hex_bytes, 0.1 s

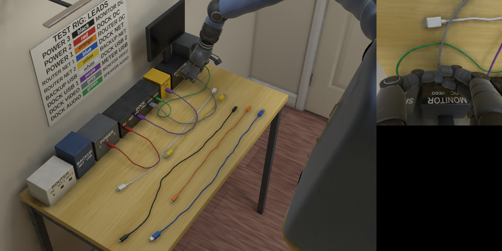R 25 1325 1676, -26 96 11, -56 -6 -83, 8, tips 0 -19 159, 15 7 161, -15 17 161. Base. Camera 1370, 0 69 72, 100 0 0

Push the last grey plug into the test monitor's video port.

7FC7FA80080180281EFFF800800800800800800800800800800800800
